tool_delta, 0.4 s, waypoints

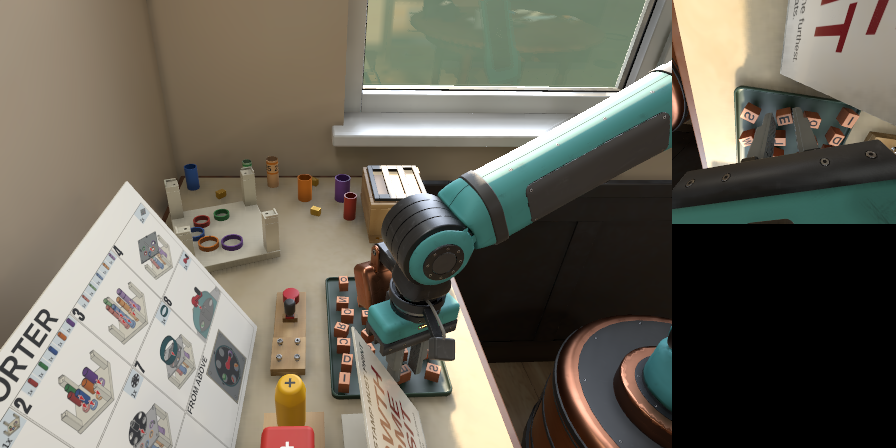R 112 542 444, 0 100 0, -91 0 -42, 24. Camera 572, 2 56 83, 100 -3 0

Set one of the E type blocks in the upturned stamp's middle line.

R500500505500500500476
